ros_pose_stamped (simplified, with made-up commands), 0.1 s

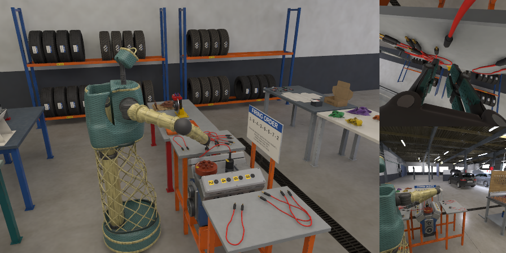R 705 -141 88, 28 84 -46, -95 31 -1, 28. Base. Camera -33 -2282 1128, 25 90 -37, 96 -27 -1
pose: {position: {x: 0.7048, y: -0.1408, z: 0.0881}, orientation: {x: -0.503, y: 0.691, z: 0.300, w: 0.424}}
gripper: {position: 0.0283}
base: {forward: 0.0000, left: 0.0000, turn_left: 0.000}

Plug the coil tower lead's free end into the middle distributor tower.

pose: {position: {x: 0.7051, y: -0.1411, z: 0.0820}, orientation: {x: -0.498, y: 0.693, z: 0.304, w: 0.423}}
